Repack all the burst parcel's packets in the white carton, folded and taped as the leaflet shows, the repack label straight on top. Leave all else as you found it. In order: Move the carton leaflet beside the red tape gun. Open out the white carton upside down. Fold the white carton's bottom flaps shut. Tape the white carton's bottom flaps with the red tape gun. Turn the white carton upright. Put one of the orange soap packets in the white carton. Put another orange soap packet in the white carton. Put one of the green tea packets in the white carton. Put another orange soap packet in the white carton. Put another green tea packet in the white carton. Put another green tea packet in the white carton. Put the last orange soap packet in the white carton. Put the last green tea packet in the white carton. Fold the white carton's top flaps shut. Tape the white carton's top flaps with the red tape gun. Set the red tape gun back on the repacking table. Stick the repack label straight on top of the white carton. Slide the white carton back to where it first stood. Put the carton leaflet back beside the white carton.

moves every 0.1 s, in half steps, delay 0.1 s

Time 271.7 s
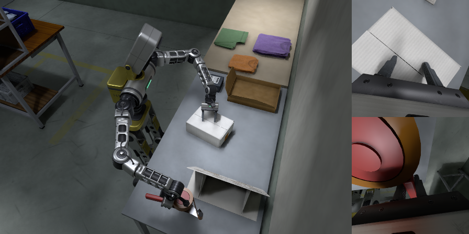C551 R472806365467594509473500404022e426746392 L543825503495588452401501513069e521758595

R531376540504516494500e499468503
R548384552506520490500
R558390558506522490500e525460505
R557398556506524490500e529446508
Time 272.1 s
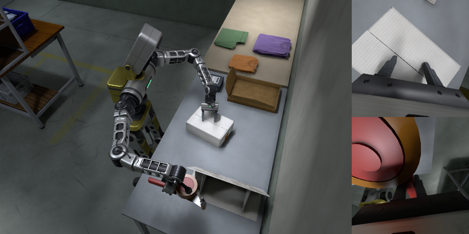C551 R481781376474595516460505408022e429739392 L543825503494588452401501513069e521758595

R562400558505526488500e529438513
R568402565505528487500e534444514
R579418574506534486500e535456516
R589440585508538485500e535468516
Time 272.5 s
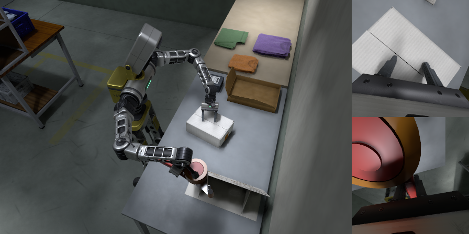C551 R493763388484596523445511417022e434729394 L543825503494588452401501513069e521758595

R599462591509540482500e534478514
R603478594511542481500e533486513
R603488599517542485500e536494514
R604492600527542487500e540502514
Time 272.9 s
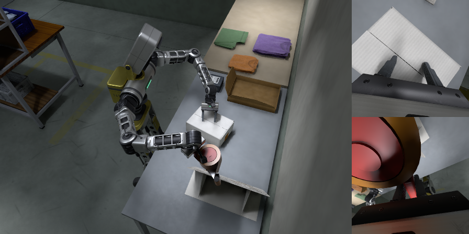C551 R516756410505594535422525443022e444723399 L543825503494588452401501513069e521758595

R602494601543538492500e546512515
R596494600556532497500e548522516
R589496594564528499500
R586494587569526499500e547558510
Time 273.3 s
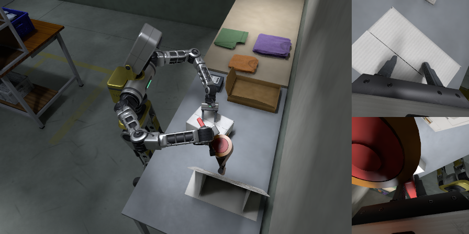C551 R534754430517578561413540472022e453726402 L543825503494588452401501513069e521758595

R583496582572524500500e543584510
R580500581572524500500e539602512
R581506578572524500500e538610522
R582508575572524500500e537620535
